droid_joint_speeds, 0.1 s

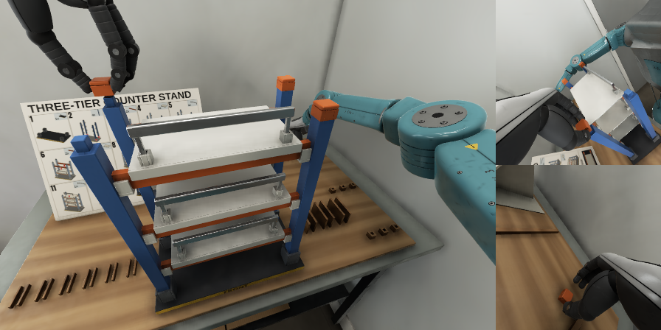R joints 107 30 -120 37 -50 43 155, 737 -333 877, 0 0 -100, 94 35 0, 38, tips 15 20 124, 21 73 125, 4 73 125. L joints 127 26 -71 69 126 -94 -31, 493 79 1208, -1 -1 -100, 1 100 -1, 17, tips 15 -32 124, 20 -64 125, 4 -64 125. Torso joints 214. Base. Head -16 38. Camera 192 -24 1280, 76 -22 -61, -27 -96 0

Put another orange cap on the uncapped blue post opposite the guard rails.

[0.00, 0.00, 0.00, 0.00, 0.00, 0.00, 0.00, 0.60, 0.000, 0.000, 0.000, 0.000, 0.000, 0.000, 0.000, 0.000, 0.000, -0.06, 0.05, 0.00, 0.10, -0.02, 0.05, 0.01, 0.98, 0.000, 0.000, 0.000, 0.000, 0.000, 0.000, 0.000, 0.000, 0.000, 0.000, 0.000, 0.000, 0.00, 0.00, 0.00]
